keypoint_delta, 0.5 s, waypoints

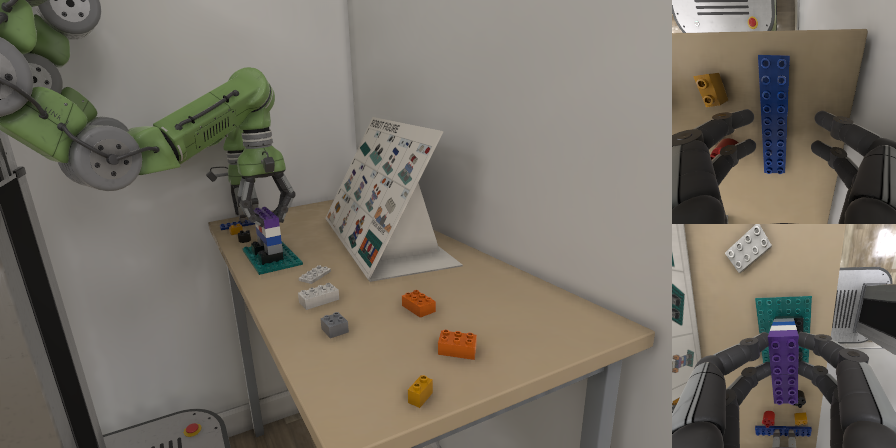R -164 261 896, 1 100 1, -92 1 -38, 24, tips 19 -20 145, 18 20 146, -18 20 145, -18 -20 145. L -278 338 1195, 0 100 0, -34 0 94, 62, tips 19 39 141, 18 -39 141, -18 -39 140, -18 40 140. Base. Camera 363, -2 31 95, 100 8 0

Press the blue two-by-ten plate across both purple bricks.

R499511499485500494512499505t500532483i500453471m500456473r500545472 L501517501499501503502499494t500500500i500500500m500500500r500500500 B500500500
